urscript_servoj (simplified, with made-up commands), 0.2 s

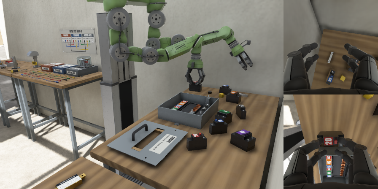R joints -50 -1 69 41 53 -139 101, 381 161 125, 0 -1 -100, 100 3 0, 36, tips 18 -25 147, 18 26 147, -18 18 145, -18 -18 145. L joints 25 -9 93 20 35 -82 95, 638 412 210, 60 8 -80, 14 -99 0, 70, tips 18 43 147, 18 -43 147, -18 -43 147, -18 43 147. Torso joints 809. Base. Camera 853 -1060 485, -56 76 -32, 81 58 -4
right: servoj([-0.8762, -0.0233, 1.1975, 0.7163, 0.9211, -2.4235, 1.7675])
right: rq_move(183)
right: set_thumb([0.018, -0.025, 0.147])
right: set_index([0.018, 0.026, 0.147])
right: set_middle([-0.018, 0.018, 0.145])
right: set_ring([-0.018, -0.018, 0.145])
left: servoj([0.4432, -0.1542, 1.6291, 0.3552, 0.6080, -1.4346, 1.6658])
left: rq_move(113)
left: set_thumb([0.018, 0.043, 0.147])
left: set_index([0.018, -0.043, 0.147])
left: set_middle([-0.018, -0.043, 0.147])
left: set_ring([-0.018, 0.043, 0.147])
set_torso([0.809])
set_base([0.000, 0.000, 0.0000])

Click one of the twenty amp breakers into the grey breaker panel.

right: servoj([-0.8524, -0.0062, 1.1915, 0.7603, 0.9967, -2.5327, 1.5394])
right: rq_move(214)
right: set_thumb([0.018, -0.016, 0.145])
right: set_index([0.018, 0.013, 0.144])
right: set_middle([-0.018, 0.014, 0.144])
right: set_ring([-0.018, -0.013, 0.144])
left: servoj([0.4430, -0.1502, 1.6534, 0.3232, 0.6064, -1.4303, 1.6637])
set_torso([0.806])
set_base([0.000, 0.000, -0.0001])
